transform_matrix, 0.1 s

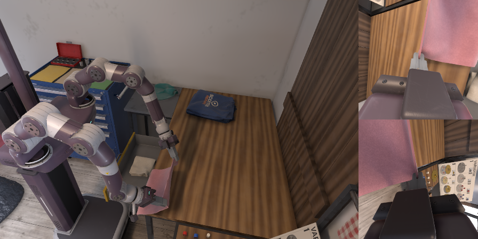R 578 -156 929, 77 26 -58, 60 0 80, 3. L 582 106 929, 51 -47 -72, -81 1 -58, 3. Base. Camera 717 -688 1865, -12 76 -64, 98 18 3
right matrix: -0.206 0.604 0.770 0.578 0.965 -0.004 0.261 -0.156 0.161 0.797 -0.582 0.929; gripper: 0.003
left matrix: -0.282 -0.813 0.509 0.582 -0.883 0.012 -0.469 0.106 0.375 -0.582 -0.722 0.929; gripper: 0.003
base: 0.000 0.000 0.000

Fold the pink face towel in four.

right matrix: -0.203 0.601 0.773 0.589 0.966 -0.005 0.257 -0.155 0.158 0.799 -0.580 0.921; gripper: 0.000
left matrix: -0.279 -0.805 0.523 0.594 -0.886 0.006 -0.463 0.107 0.370 -0.593 -0.715 0.921; gripper: 0.000
